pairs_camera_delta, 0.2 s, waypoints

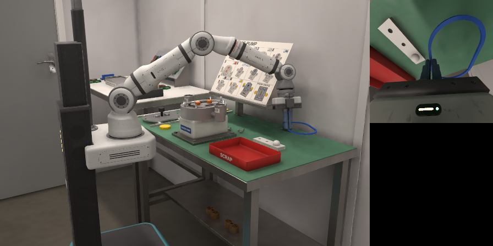R 432 13 1559, 6 100 1, 99 -6 10, 4. Base. Camera 529, -2 -96 -27

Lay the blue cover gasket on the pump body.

position x=-91 y=-68 z=-9 rotation rx=+0.5 ry=+37.2 rz=+11.0 grip=-3 | base forward=+0 left=+0 turn_left=+0.0
